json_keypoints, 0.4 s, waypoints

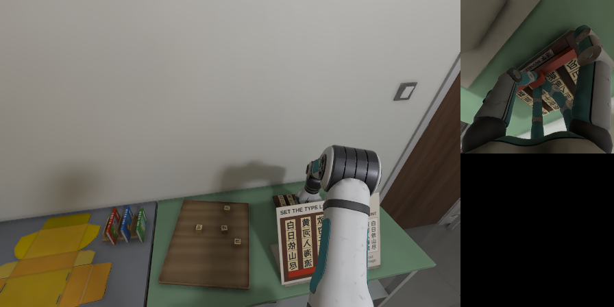R 595 -296 76, 1 0 -100, 99 -12 1, 12, tips 0 -13 146, 89 -29 145, 8 12 146, -8 12 145, -90 -29 145. Base. Camera 29 167 876, 80 -16 -58, -20 -98 0
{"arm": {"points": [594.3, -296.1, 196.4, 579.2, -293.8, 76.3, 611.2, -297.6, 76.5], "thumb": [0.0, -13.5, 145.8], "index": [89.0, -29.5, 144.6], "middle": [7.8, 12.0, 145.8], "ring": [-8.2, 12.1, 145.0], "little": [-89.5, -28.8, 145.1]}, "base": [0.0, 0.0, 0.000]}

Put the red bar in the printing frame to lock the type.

{"arm": {"points": [598.2, -296.0, 195.3, 589.2, -294.5, 75.2, 609.1, -296.9, 75.4], "thumb": [0.0, 13.5, 125.8], "index": [88.6, -29.4, 144.8], "middle": [2.8, -11.0, 131.8], "ring": [-5.2, -7.8, 134.0], "little": [-89.7, -28.8, 145.1]}, "base": [0.1, 0.0, 0.000]}
